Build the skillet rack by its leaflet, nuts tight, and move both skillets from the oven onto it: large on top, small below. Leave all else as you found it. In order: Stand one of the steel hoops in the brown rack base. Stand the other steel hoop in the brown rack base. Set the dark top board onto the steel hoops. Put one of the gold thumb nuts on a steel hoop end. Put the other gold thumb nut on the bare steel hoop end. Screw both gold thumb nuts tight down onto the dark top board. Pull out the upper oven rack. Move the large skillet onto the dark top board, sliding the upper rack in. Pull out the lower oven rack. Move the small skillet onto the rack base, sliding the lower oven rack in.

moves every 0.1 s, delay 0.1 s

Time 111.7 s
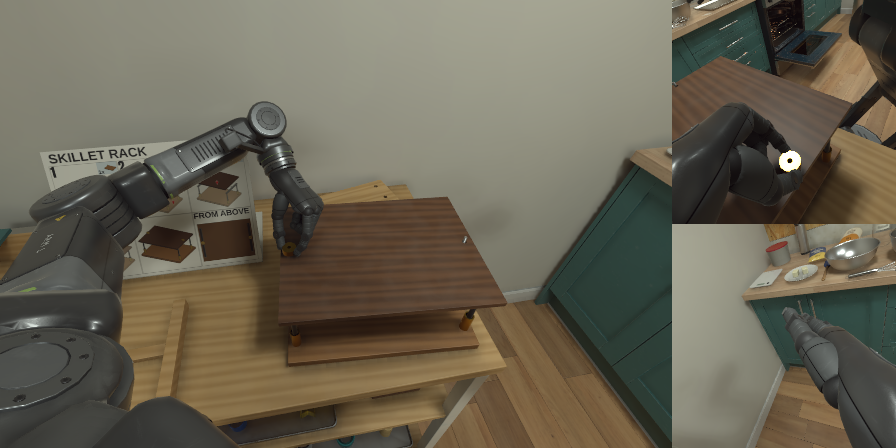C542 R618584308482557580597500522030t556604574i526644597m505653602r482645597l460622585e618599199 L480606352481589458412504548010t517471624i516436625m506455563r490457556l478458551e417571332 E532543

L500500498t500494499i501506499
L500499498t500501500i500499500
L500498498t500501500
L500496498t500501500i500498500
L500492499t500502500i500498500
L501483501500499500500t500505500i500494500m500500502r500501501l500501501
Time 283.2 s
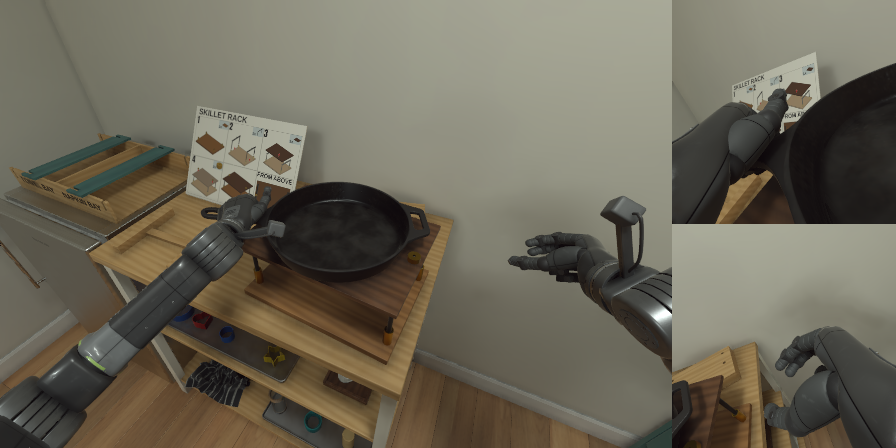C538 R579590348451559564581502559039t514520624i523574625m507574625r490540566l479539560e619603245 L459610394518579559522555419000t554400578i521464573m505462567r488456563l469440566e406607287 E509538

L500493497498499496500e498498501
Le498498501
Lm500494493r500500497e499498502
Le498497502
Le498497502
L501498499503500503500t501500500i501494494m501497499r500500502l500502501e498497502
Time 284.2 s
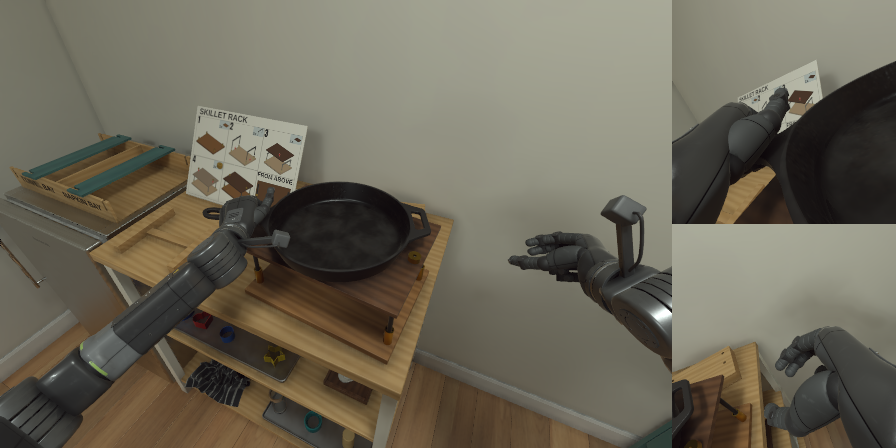C538 R579589348451559564581502559039t514520624i523574625m507574625r490540566l479539560e619603246 L459608395515576564520561423000t559402579i522447592m505447594r488449590l470439582e405606288 E509538

Li501481508m500480508l498495505
Lt502501500i501491502m500493502r499493502
Li500498501
L499497499r500498500
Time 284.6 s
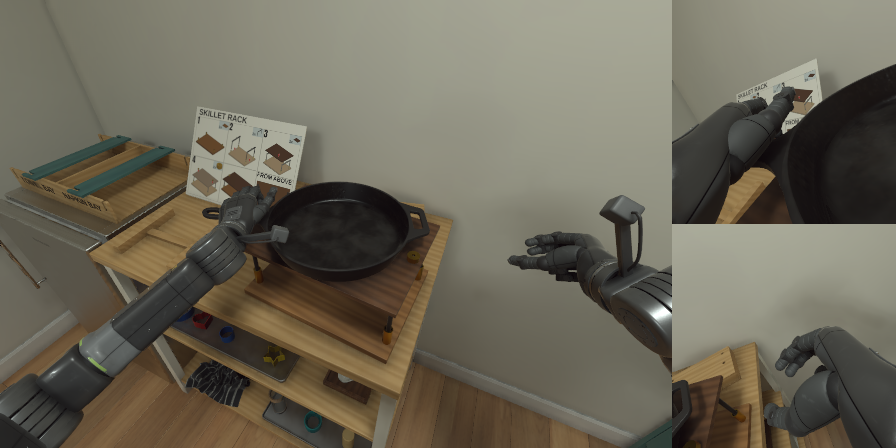C538 R579590349451559564581502559039t514520624i523574625m507574625r490540566l479539560e619603246 L459609395516577562520559422000t564404580i523419605m505417611r487422606l468432591e405606288 E509538

L499491500
L499484501
L499480501
L497474500
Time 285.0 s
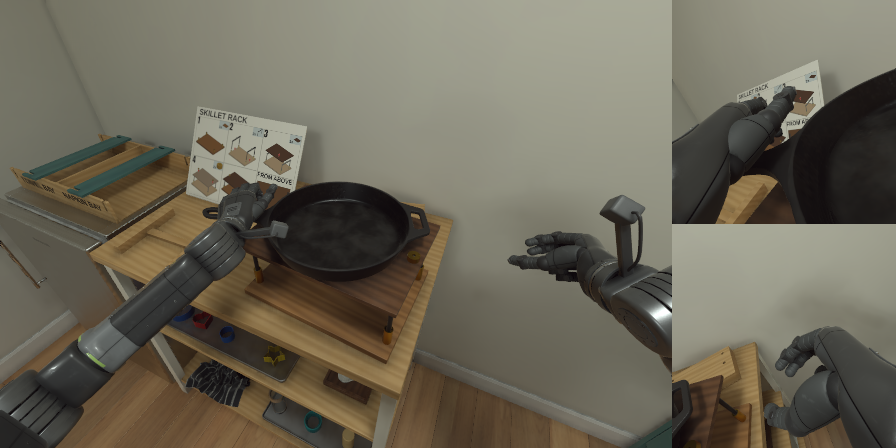C538 R579590349451559564581502559039t514520624i523574625m507574625r490540566l479539560e619603246 L458604396515577562520558421000t565404580i523419605m505416611r487421606l468432591e405604290 E509538

L495468499
L495465494499499497500
L499468486497499492500
L503476475495498486500e494496498
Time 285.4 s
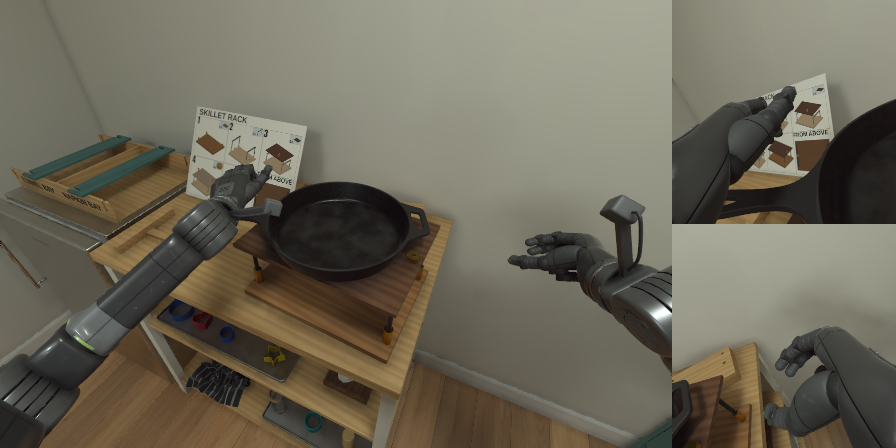C538 R579590349451559564581502559039t514520624i523574625m507574625r490540566l479539560e619603246 L457592393519578560524556421000t565404580i523419605m505416611r487421606l468432591e403600293 E509538

L506484464493496480500e495503492
L508491458491495475500
L510494456490495473500
L510494457490495474500
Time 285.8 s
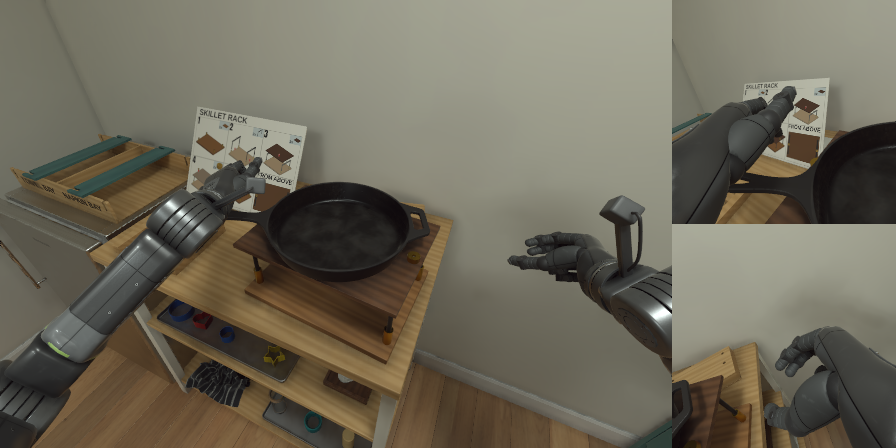C538 R579590349451559564581502559039t514520624i523574625m507574625r490540566l479539560e619603246 L461587380537575555541539418000t565404580i523419605m505416611r487421606l468432591e402604289 E509538

L509495458490495474500
L506497468491496475500
L502501481491496477500e504512488
L499502493493497484500e503507493
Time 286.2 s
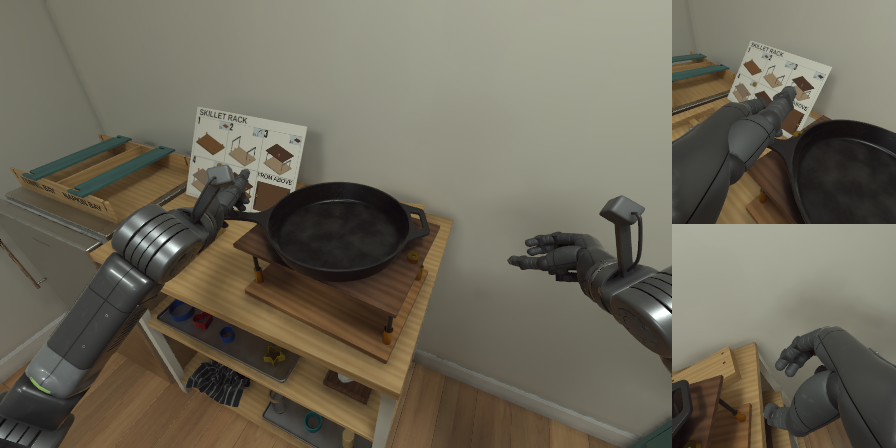C538 R579590349451559564581502559039t514520624i523574625m507574625r490540566l479539560e618603246 L465585365559564549556511418000t565404580i523419605m505416611r487421606l468432591e404610283 E509538

L498501499496499492500
L499500500
hold
hold
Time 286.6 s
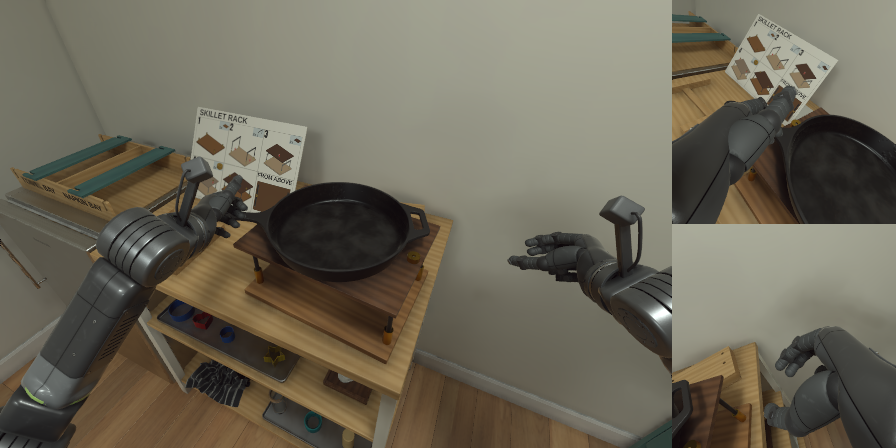C538 R579590349451559564581502559039t514520624i523574625m507574625r490540566l479539560e619603246 L464586364565560547558501418000t565404580i523419605m505416611r487421606l468432591e404611282 E509538

hold
hold
hold
L500500500
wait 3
E491497
E468487
E435473
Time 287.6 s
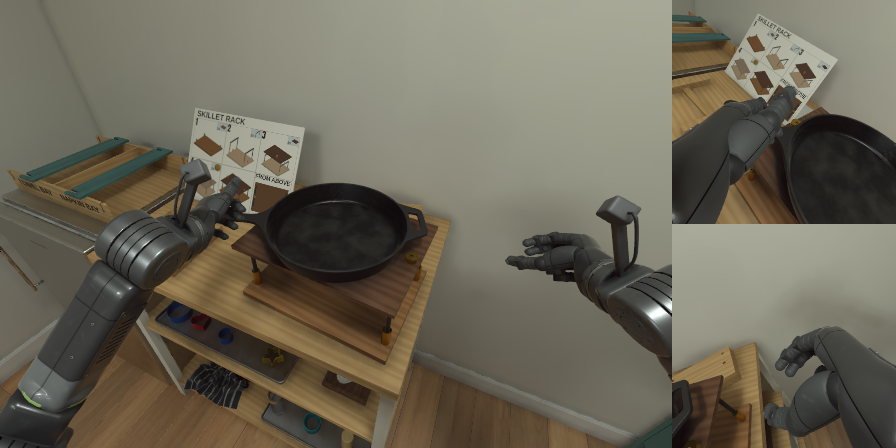C537 R575590351449559562578502562039t514520624i523574625m507574625r490540566l479539560e618603250 L460586363563560549561501421000t565404580i523419605m505416611r487421606l468432591e403611278 E507537

E404460
E387452
E390454
E414463
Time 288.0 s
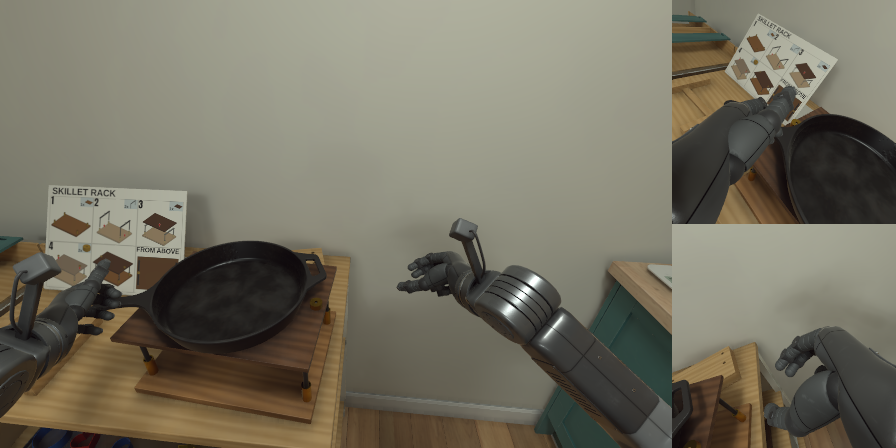C526 R518594369428559536546502589039t514520624i523574625m507574625r490540566l479539560e599607295 L408590332537560571588501453000t565404580i523419605m505416611r487421606l468432591e391615232 E483527

E448478
hold
hold
hold
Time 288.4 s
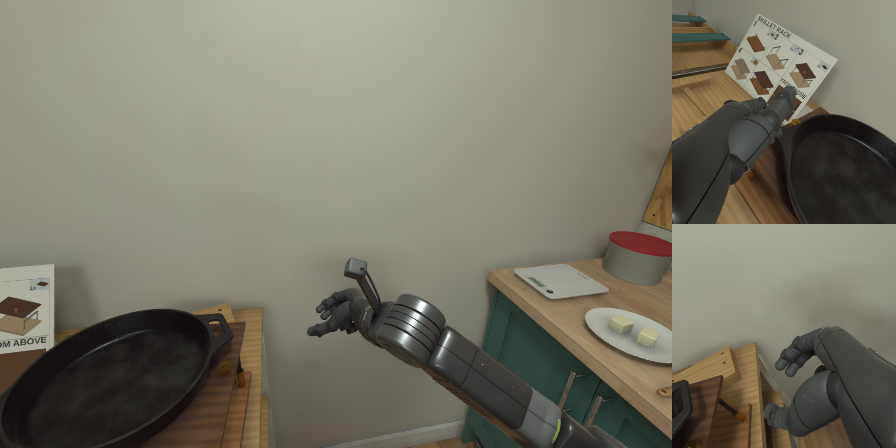C522 R492596369423559522529502596039t514520624i523574625m507574625r490540566l479539560e585609311 L391592313524560576595501469000t565404580i523419605m505416611r487421606l468432591e392617211 E472522

hold
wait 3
B496504498
B489509494
B482515490
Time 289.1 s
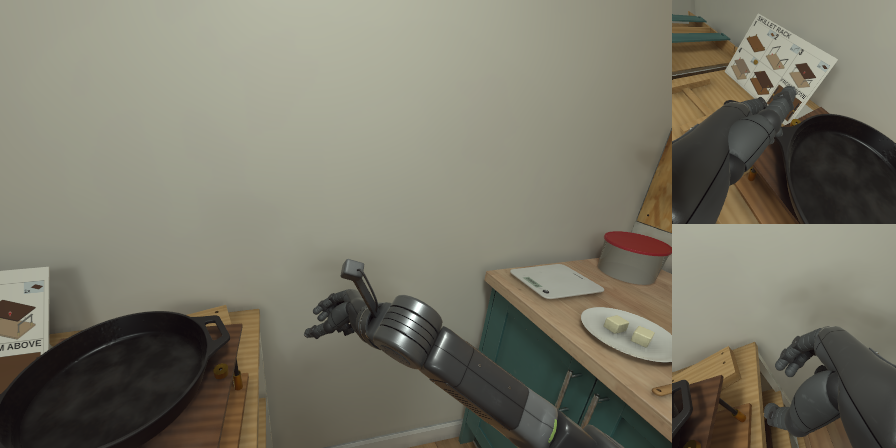C522 R492596369423559522529503596039t514520624i523574625m507574625r490540566l479539560e584609308 L390592313524560576595501469000t565404580i523419605m505416611r487421606l468432591e391617209 E472522

L499498493 B476520487
B470526484
B464531480
B459535477
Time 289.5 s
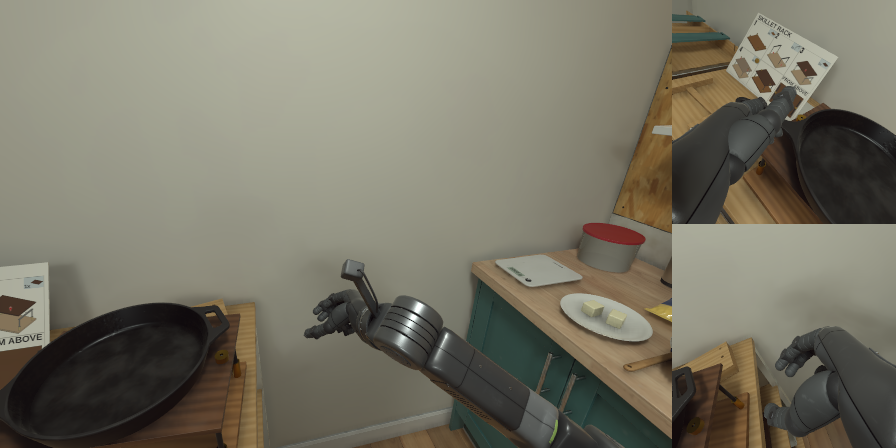C522 R492596369423559522529502596039t514520624i523574625m507574625r490540566l479539560e585609306 L390592312524560576595501469000t565404580i523419605m505416611r487421606l468432591e391617208 E472522

B455539475
B452542474
B449544472
B448546471
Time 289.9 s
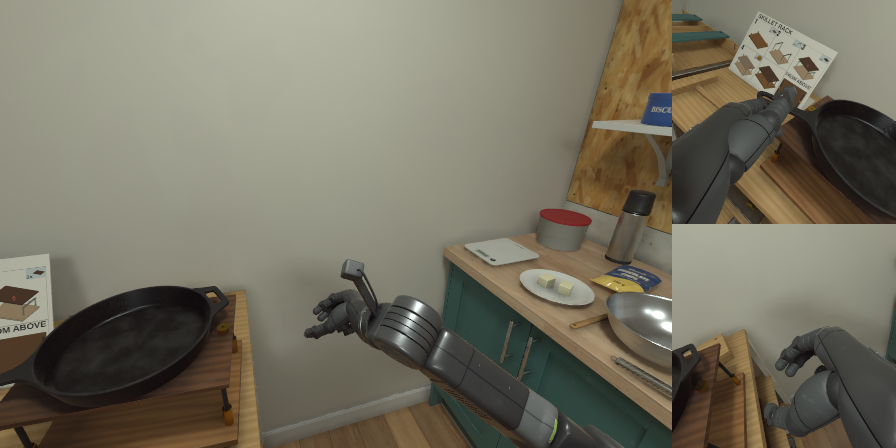C522 R492596369423559522529502596039t514520624i523574625m507574625r490540566l479539560e584609310 L390592313524560576595501469000t565404580i523419605m505416611r487421606l468432591e392617211 E472522

B447547471
B446547470
B447546471
B448546471
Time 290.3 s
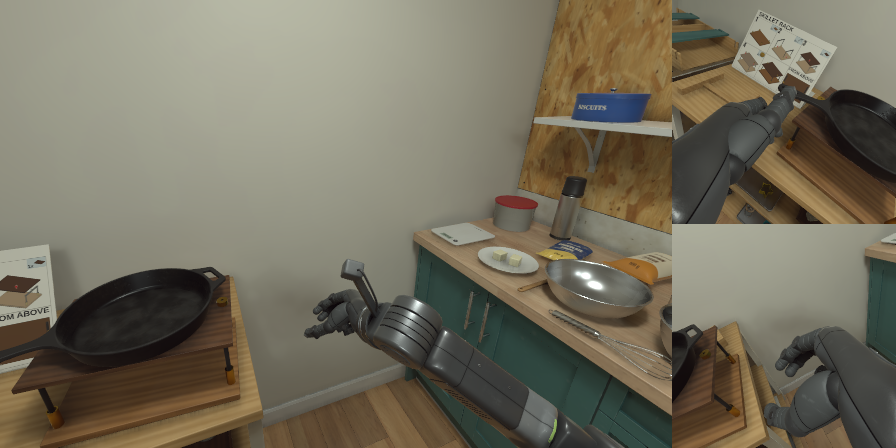C522 R492596369423559522529502596039t514520624i523574625m507574625r490540566l479539560e585609311 L390592313524560576595501469000t565404580i523419605m505416611r487421606l468432591e392617211 E472522

B451543473
B453540474
B457537476
B462533479
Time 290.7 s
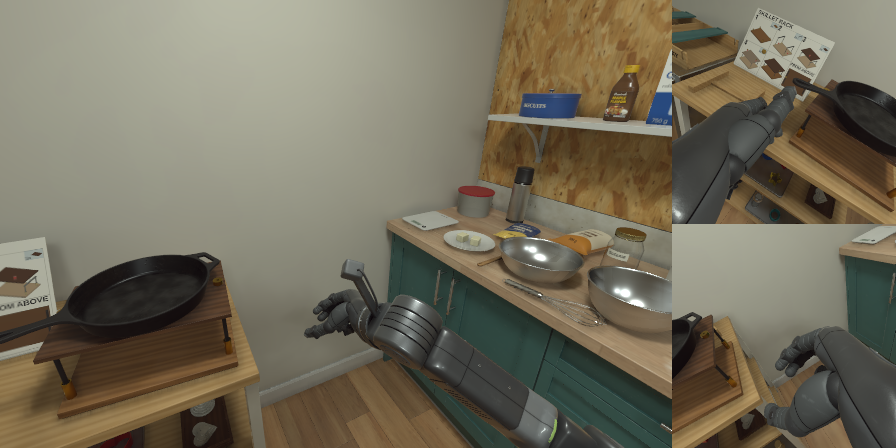C522 R492596370423559522529502596039t514520624i523574625m507574625r490540566l479539560e585609311 L390592313524560576595501469000t565404580i523419605m505416611r487421606l468432591e392617212 E472522

B468528482
B473523485
B478518488
B485512492
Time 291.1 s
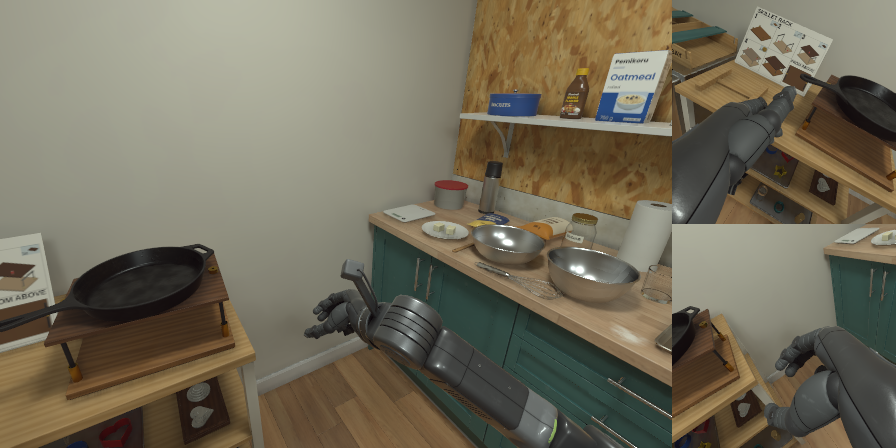C522 R492596370423559522529502596039t514520624i523574625m507574625r490540566l479539560e585609312 L390592313524560576595501469000t565404580i523419605m505416611r487421606l468432591e392617212 E472522

B492507496
B497501498
B495497497
B489494492
